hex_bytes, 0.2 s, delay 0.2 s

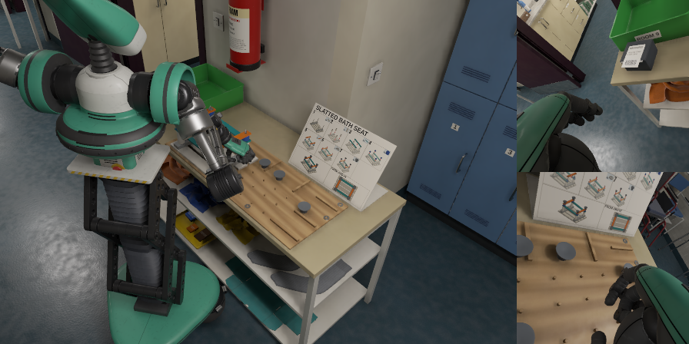R -55 1056 1299, 0 100 0, 100 0 0, 20, tips 17 23 106, 17 71 107, 6 44 74, -10 41 66, -22 39 59. L -753 889 1510, 0 100 -1, -17 0 -99, 96, tips 15 12 123, 21 -106 124, 4 -106 125, -13 -107 122, -28 -104 102. Base. Camera 1220, 1 65 76, 100 -2 0

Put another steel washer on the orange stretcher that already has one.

6BD8B997881E80C8DFCB9800800800800800800800800800800800800800800800800800800800800800000800800800800800800800800800800800800800800800800800800
